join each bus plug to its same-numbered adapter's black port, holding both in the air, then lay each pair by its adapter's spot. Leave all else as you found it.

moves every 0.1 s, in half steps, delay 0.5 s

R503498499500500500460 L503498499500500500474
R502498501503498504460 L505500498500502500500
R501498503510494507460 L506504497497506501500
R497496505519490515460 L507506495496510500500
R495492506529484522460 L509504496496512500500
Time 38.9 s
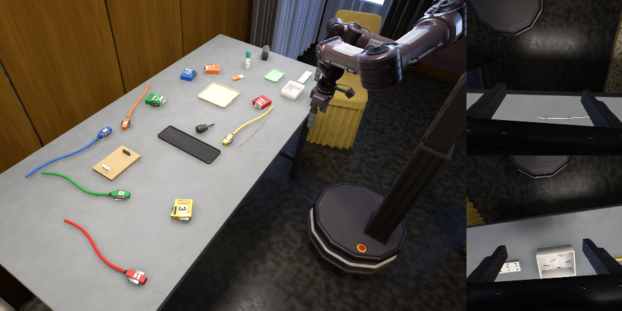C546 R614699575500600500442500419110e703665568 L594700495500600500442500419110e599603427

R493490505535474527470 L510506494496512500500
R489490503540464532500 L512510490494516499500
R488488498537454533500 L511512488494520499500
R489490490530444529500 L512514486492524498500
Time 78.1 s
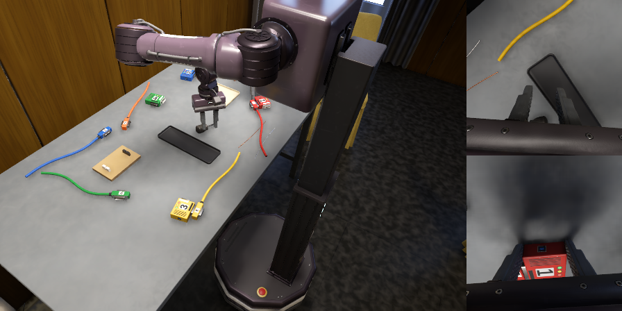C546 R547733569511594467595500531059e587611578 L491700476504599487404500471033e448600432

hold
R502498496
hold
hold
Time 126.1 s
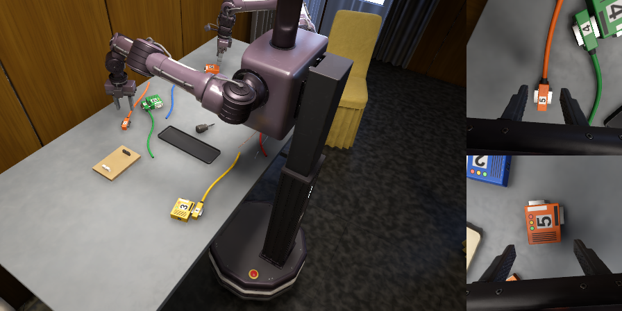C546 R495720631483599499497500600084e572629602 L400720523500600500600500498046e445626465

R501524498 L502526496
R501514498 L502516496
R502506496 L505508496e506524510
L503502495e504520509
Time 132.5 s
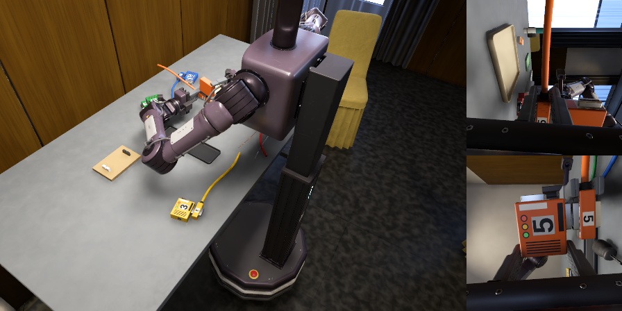C546 R489698531420498440494600506059e598648597 L477711548568499573506400493018e455688425

R497514510 L510482494501504494500
R496516512504506493500 L513480493501506494500
R495518513 L515476492502506492500
R495520513 L515474492
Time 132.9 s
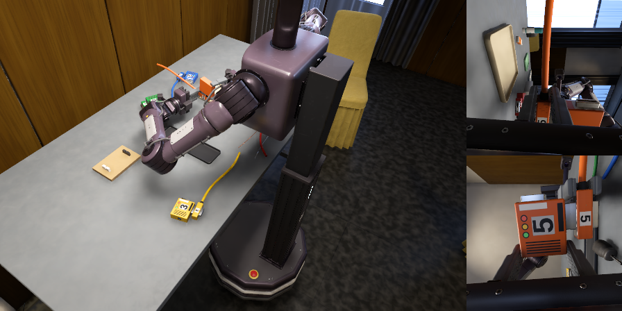C546 R489698530420498440493600506059e598648597 L478710548568499573505400493018e455688425

R494522515502506492500 L516476490502508492500
R494522515503508490500 L516478490501508489500
R493522517 L518478491
hold
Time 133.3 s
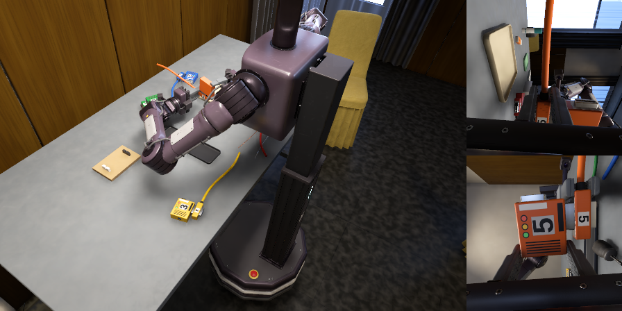C546 R489698531420498440493600506059e598648597 L477709548568498573504400494018e455688424

R496516512501506494500 L513482493503506495500
R498510508502504496500 L510488494503504499500
R499504502501502498500 L505492496502502501500
R501500498499500497500 L502498496502500501500
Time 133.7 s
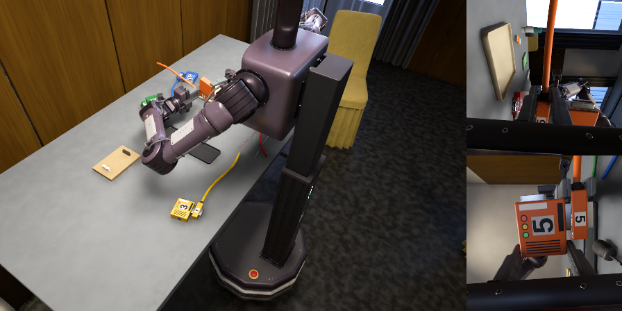C546 R489698530420499440494600506059e598648597 L478709547568498573502400495018e455688424

R501498498498498499500 L500500496501500503500
R502496496 L500502496
R500496496
L501500498502500501500
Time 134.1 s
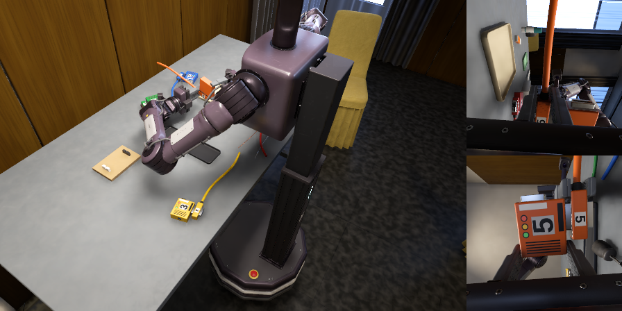C546 R489698531420498440493600507059e598648597 L478708548568499573503400495018e455688424

L501500498
hold
hold
hold
